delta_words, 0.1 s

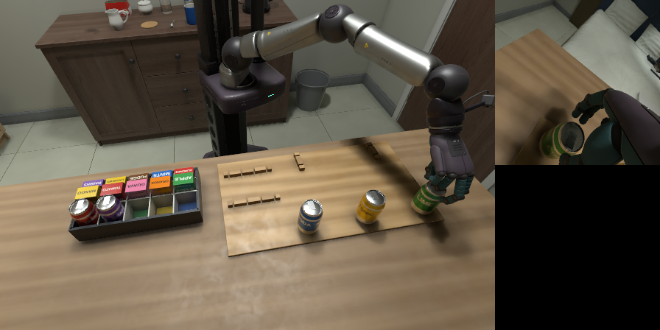R 440 519 392, 1 100 0, 17 0 -99, 52, tips 16 13 125, 24 81 126, 7 79 126, -10 40 66, -21 39 59. Base. Camera 623, -2 74 67, 100 3 0

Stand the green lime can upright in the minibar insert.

R right 1 down 5 tipaway 0 close 8t499504500i500495500m500494500r500500499l500500500
